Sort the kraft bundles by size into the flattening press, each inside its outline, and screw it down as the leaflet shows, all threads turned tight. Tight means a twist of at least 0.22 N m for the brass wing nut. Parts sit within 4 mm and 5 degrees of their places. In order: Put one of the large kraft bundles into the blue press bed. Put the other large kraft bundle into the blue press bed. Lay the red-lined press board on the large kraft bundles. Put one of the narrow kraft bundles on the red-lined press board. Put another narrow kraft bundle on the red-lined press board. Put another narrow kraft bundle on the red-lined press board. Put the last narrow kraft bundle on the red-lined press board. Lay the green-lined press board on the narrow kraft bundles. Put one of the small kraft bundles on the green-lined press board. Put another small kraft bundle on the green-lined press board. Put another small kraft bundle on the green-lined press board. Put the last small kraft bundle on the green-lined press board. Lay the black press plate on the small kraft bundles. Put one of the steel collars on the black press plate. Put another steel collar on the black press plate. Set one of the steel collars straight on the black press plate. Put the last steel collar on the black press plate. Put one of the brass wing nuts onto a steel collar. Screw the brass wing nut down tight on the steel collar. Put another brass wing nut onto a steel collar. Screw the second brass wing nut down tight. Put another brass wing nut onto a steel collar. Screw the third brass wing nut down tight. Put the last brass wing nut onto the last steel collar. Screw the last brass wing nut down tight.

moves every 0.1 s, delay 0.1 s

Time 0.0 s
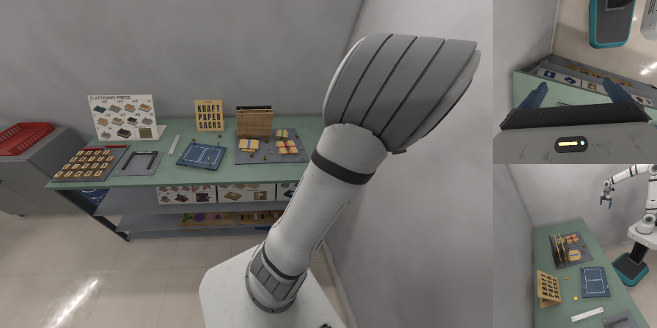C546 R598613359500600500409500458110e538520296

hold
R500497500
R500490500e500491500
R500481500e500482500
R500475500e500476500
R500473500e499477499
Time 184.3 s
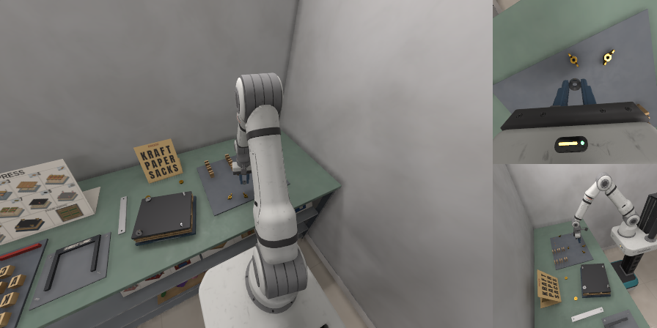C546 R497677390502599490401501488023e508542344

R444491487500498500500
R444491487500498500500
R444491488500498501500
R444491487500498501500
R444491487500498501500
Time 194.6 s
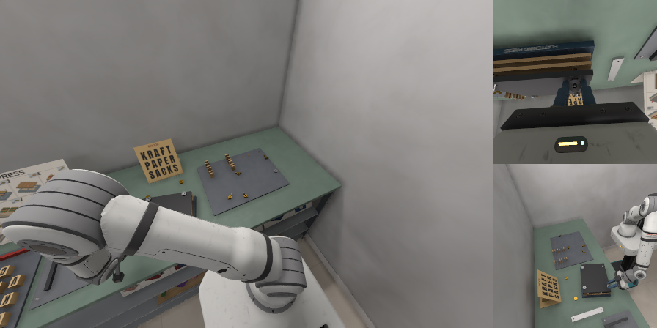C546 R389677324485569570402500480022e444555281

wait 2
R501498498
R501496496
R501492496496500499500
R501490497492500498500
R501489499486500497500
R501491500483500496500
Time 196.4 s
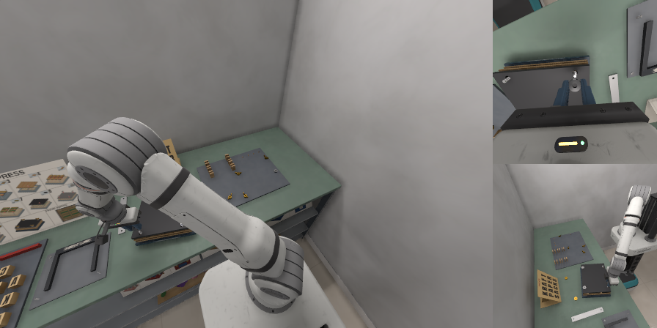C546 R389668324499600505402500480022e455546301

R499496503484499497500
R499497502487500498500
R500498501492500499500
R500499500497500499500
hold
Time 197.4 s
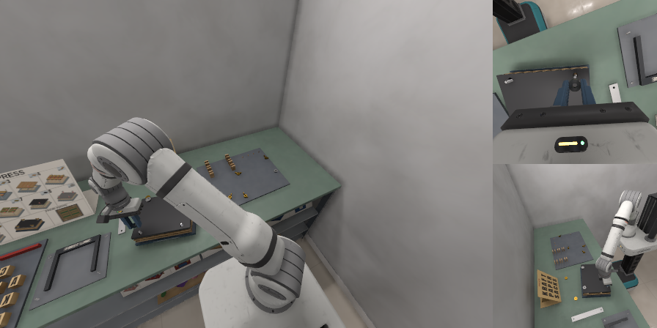C546 R389668325504598479402500480022e453551309

R501518496
R500515499
R500513500
R500510500
R500509500
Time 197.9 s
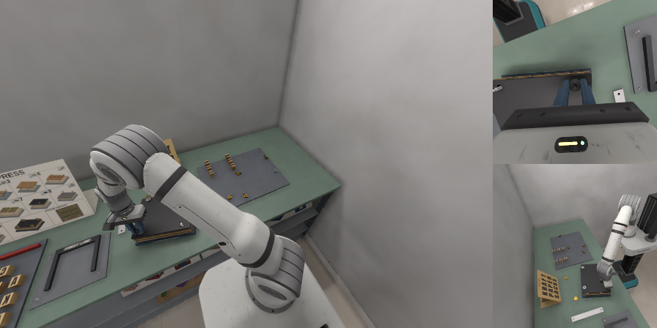C546 R389676323504598480402500480022e450555309

R500506500
hold
hold
R500500500500500500512
hold
hold
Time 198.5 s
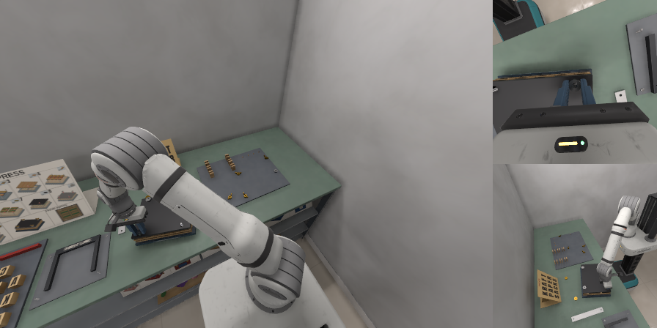C546 R389678323504598480402500480022e449556310

hold
hold
hold
R500492500
R502484501
R509476505501500500500
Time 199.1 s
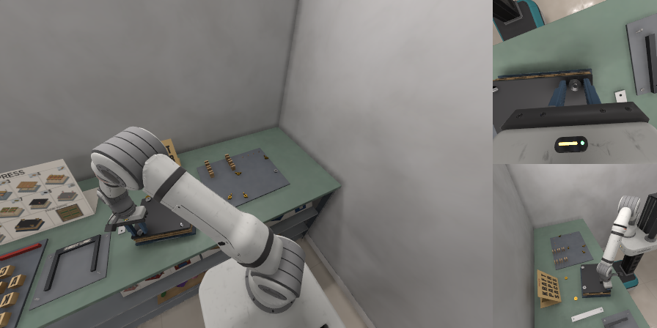C546 R389678323504598480402500480034e449556309

R520476512501500500508
R533480522502500500500
R544488529502500500500
R549495532502500501500
R550499532
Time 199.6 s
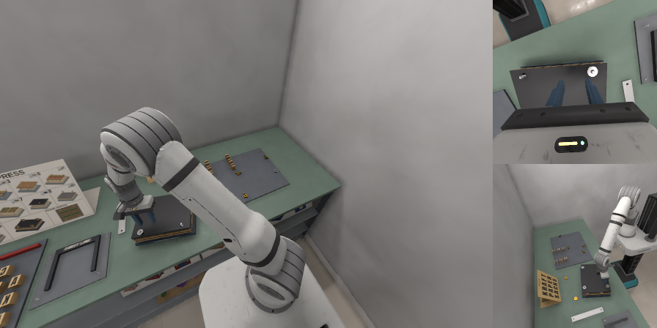C546 R401668331504598482402500480042e459546311

R550502533502500500500
R550504533
R550505532502500500500
R550506532502500500500
R550506533503500500500
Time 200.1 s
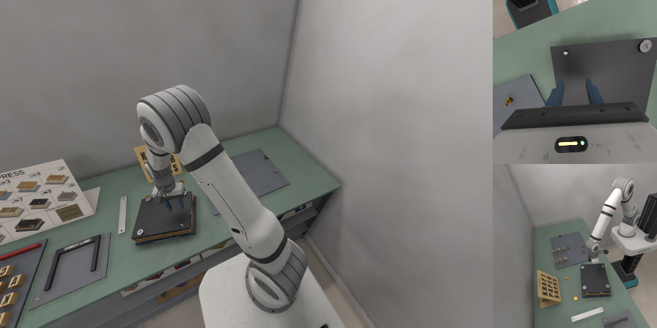C546 R426669348503599484402499480042e472540319

R550506533
R550506533502500500500
R550506533502500500500
R550505533
R550505532502500499500
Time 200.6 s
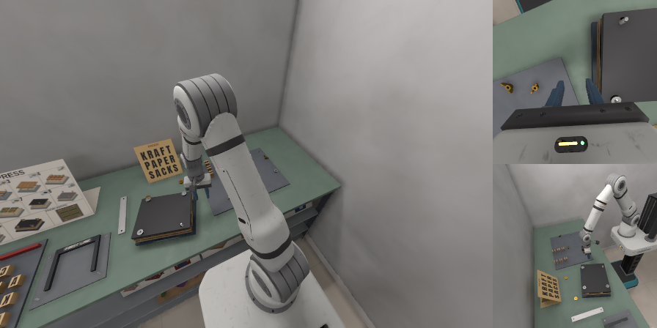C546 R452672364502599488402499480042e484539328

R550506533503500500500
R550506533
R550506533502500500500
R549506533502500499500
R549506533502500499500
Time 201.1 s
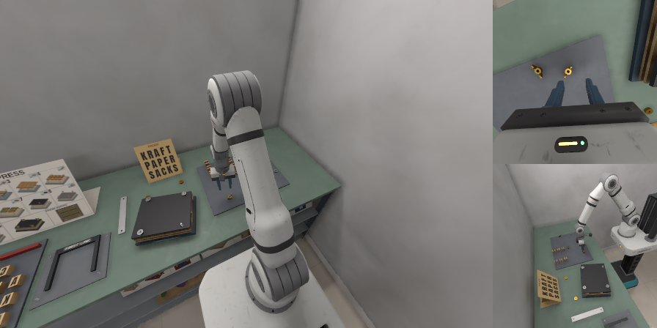C546 R477675381501600491402499480042e497540338

R550506533502500500500
R550506533502500500500
R550506533502500500500
R550505533502500500500
R550506533502500500500
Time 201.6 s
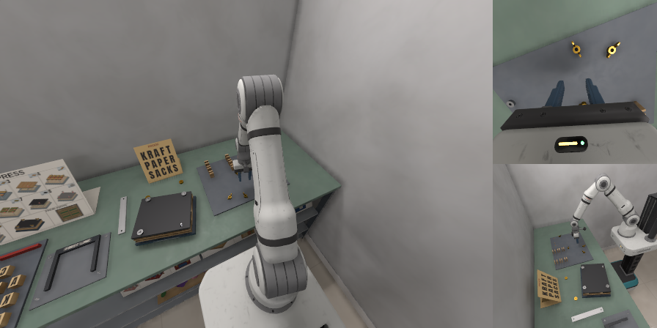C546 R502678398501600494402499480042e511544347

R550506534503500500500
R549506534
R549506533502500500500
R550506532502500500500
R549506532502500500500
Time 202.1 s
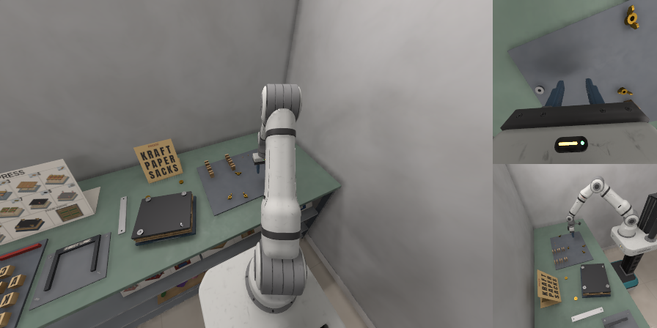C546 R528681414500600497402499480042e525552355

R546507530502500500500
R534510523502500500500
R522512515
R510509507501500499500
hold
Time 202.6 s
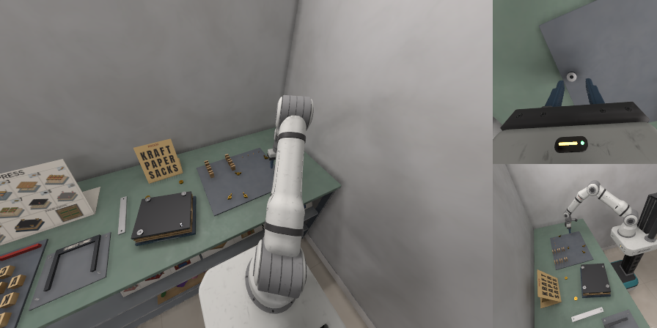C546 R547686427499600499402499480042e536562362

hold
hold
hold
hold
R501511499
R502521497
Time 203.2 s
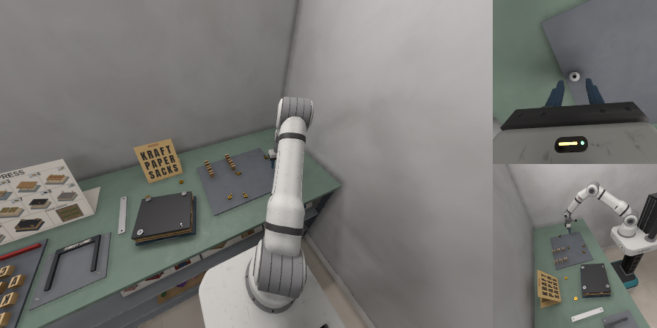C546 R548687428500600500402500480042e537563362

R501524497
R500517499
R500509500
hold
hold
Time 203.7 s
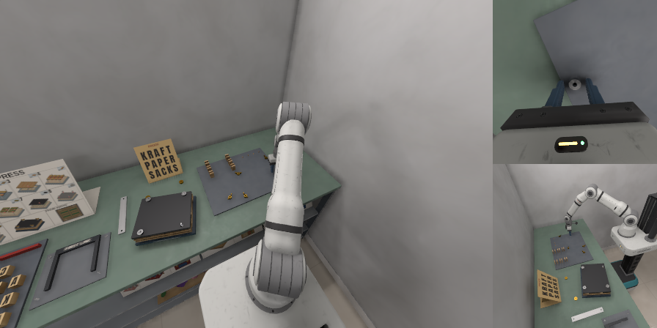C546 R549695427500600500402500480042e537568365

R500500500501500500475
hold
R500500500500500500500
hold
hold
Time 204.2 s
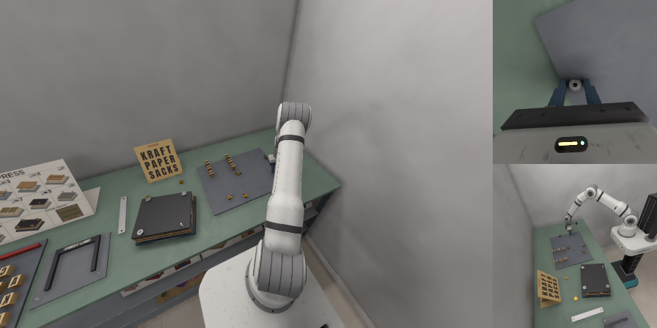C546 R549695427500600500402500480030e537568365

hold
hold
hold
R500492499
R499484498
R491479492
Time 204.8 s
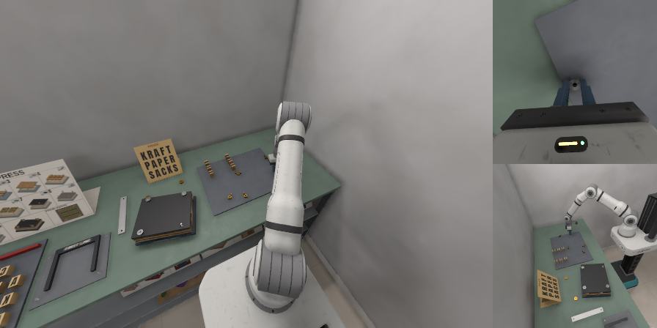C546 R549694427500600500402500480022e537568365

R480479484
R468482475
R460484468
R456487464
R455488464
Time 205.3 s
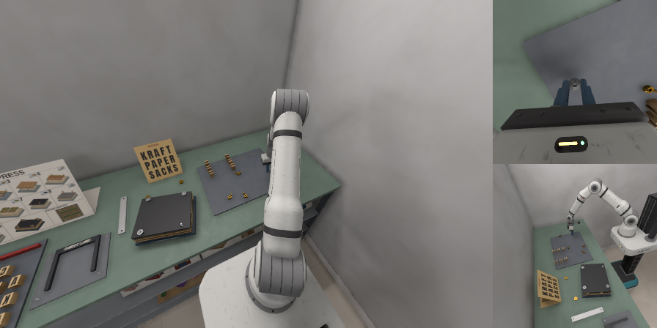C546 R535685416500600501402501480022e531556358

R455490464
R455491463
R455491463
R455491463
R455491464
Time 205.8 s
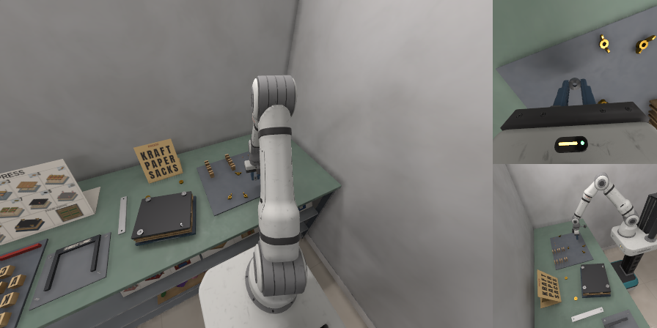C546 R512680398501600500402501480022e518544347

R455492464
R455492464
R455492463
R455491463
R454491463
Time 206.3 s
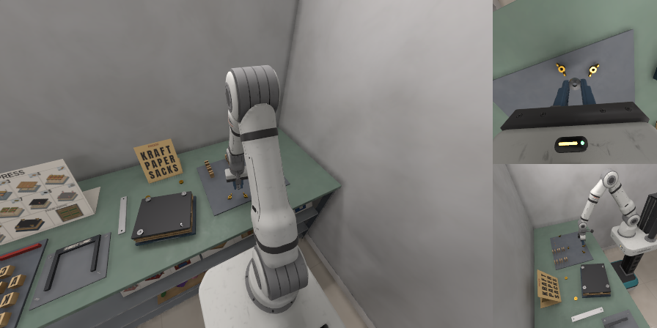C546 R489676379501600500402501480022e505537336

R454492464
R454492464
R455492464
R455491464
R455491464
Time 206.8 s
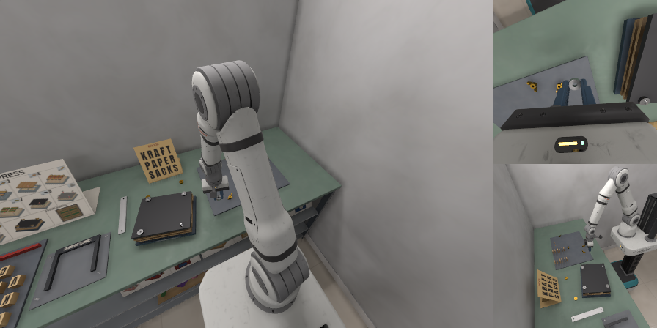C546 R466672361501600500402501480022e493533324

R454492464
R454492465
R454492465
R455492465
R457492467
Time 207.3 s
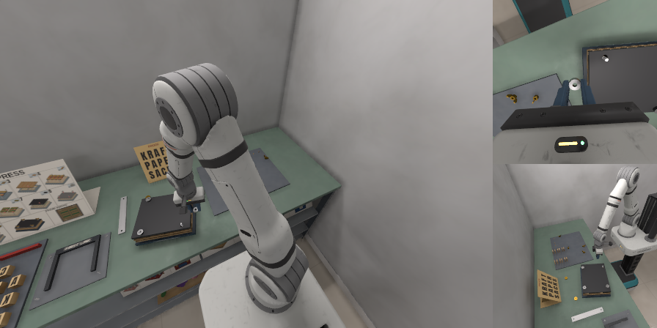C546 R441667341500600500402500480022e482531309

R466496474
R476499482
R488501491
hold
hold
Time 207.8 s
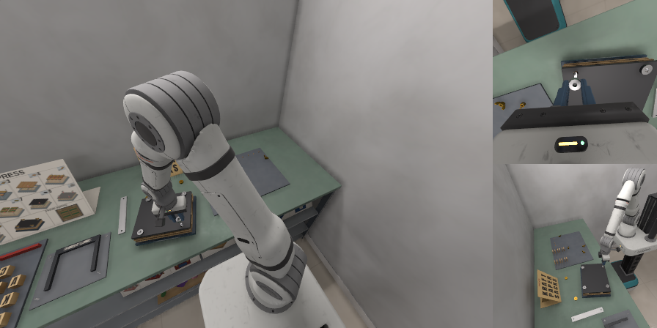C546 R431666332500600500402500480022e478532305

hold
R499508500
R498517500
R499521500
R500518500
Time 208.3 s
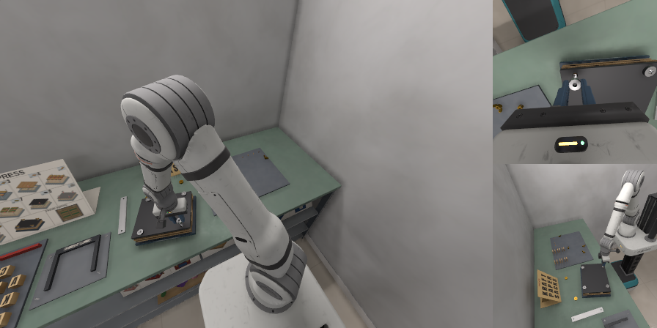C546 R430671333500600500402500480022e475533307

R501514500
R500511500
R500510500
R500509500
hold
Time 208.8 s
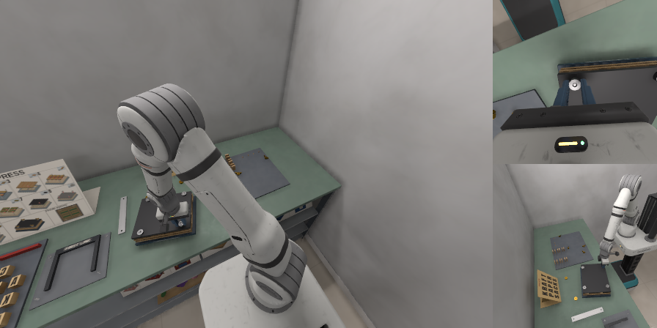C546 R431677333500600500402500480022e471537309

R500502500
hold
hold
R500500500500500500512
hold
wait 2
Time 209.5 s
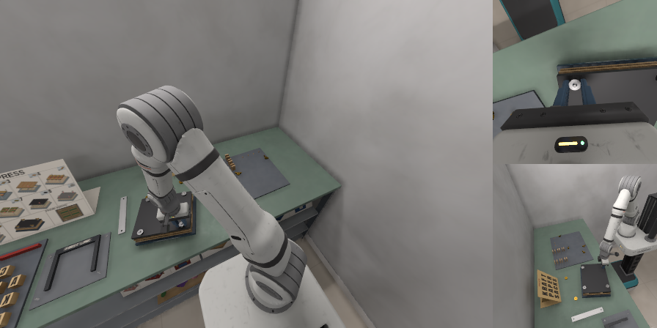C546 R430678333500600500402500480026e469538310

hold
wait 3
R500492500
R500485500
R502484501501495500500
R505489504501490500500
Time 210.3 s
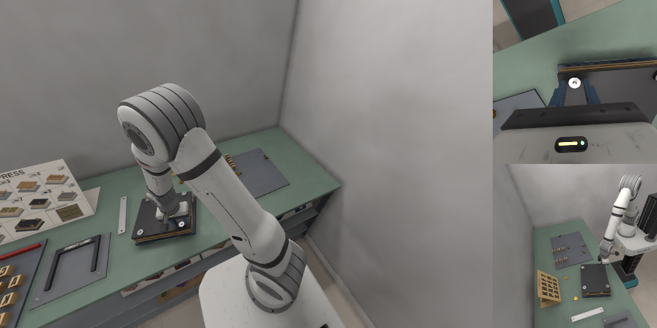C546 R430676333500600500402500480034e471537309

R508494508500484500500
R511495511500481500503
R513497512500480500500
R514498513501480500500
R515499514501480500500
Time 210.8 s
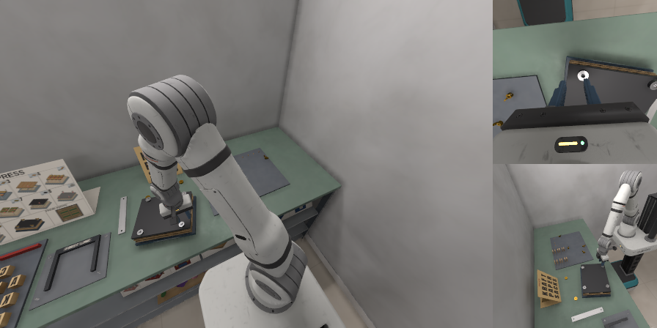C546 R435672337499600501411500455036e476534309

R515500515501480500500
R516500515500480500500
R516501515500480500500
R516501515500480501500
R516502515501480501500
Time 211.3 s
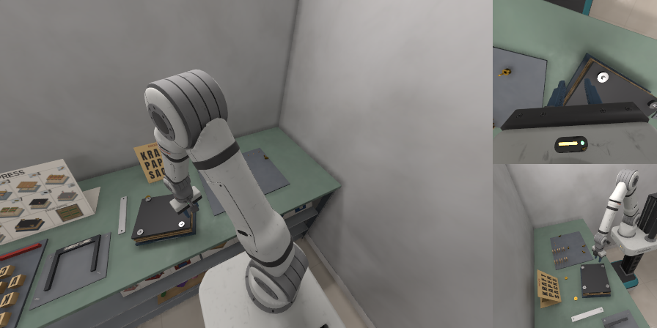C546 R442672344499600501432500427037e480533313

R516502515501480501500
R516502515501480500500
R516502516500480500500
R517502516500480500500
R517502516500480501500
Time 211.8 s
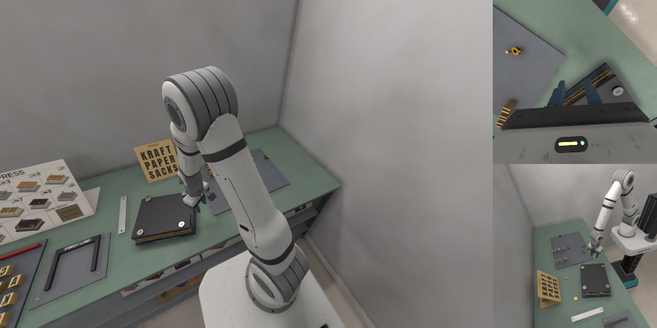C546 R451673352497600501462500408037e484533318

R517503516501480501500
R517503516501480500500
R517503516500480500500
R517503516500480500500
R517503516500480501500
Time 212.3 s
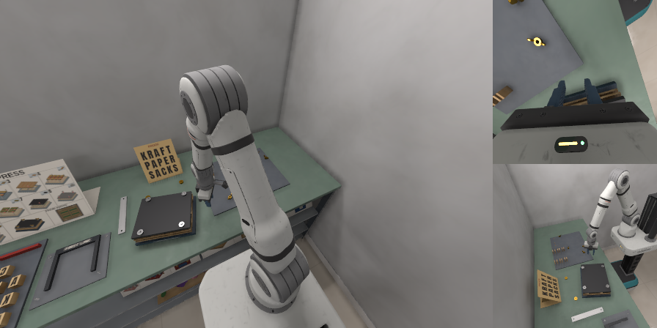C546 R459674360496600500496500400037e489534324

R517503515500480501500
R517503515500480500500
R516503515500480500500
R516504515500480500500
R515505514500480501500
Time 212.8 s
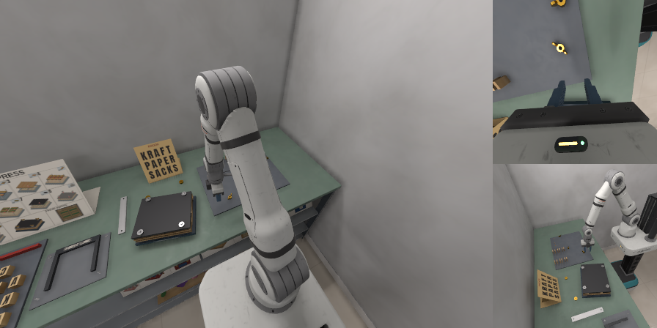C546 R468676368495600498531500405037e493536330

R515505513500480501500
R514506513500480500500
R514507513500480500500
R513508512500480500500
R512509510500480501500
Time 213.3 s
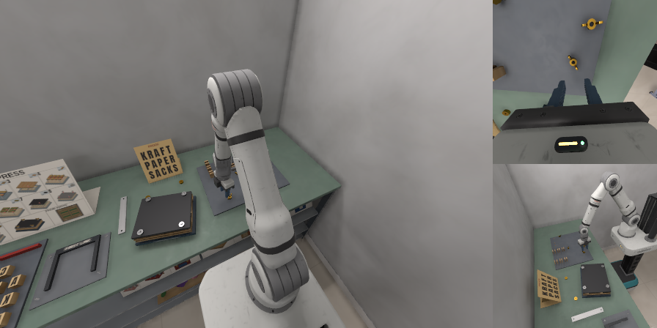C546 R475679375495600496562500422037e497539336

R510511508500480501500
R508512507500481500500
R505512505500485500500
R503509502500490500500
R501505501500495500500
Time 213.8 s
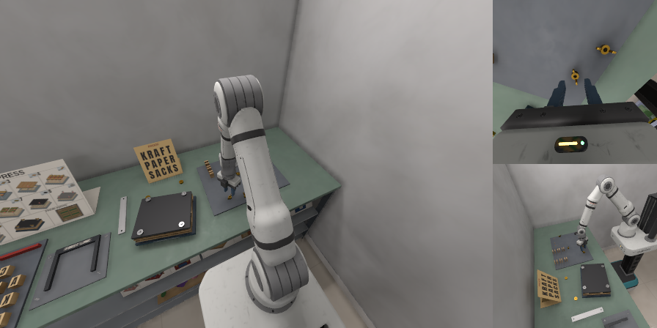C546 R480685379496600494584500446037e498544342

hold
hold
hold
R499505498498498501500
R498510497496496503500
R498516497495496503500
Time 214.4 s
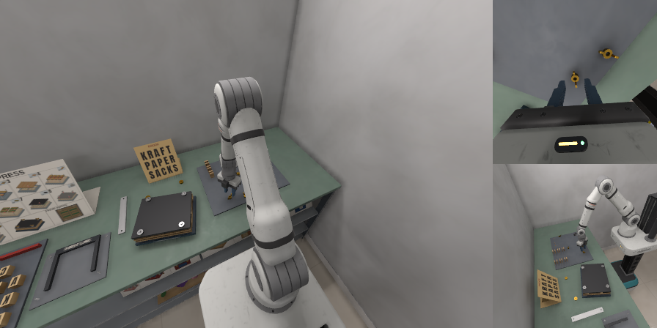C546 R480687379496600493587500450037e497545344

R499518498496497502500
R500516498
R500512499
R500506499
R500502500
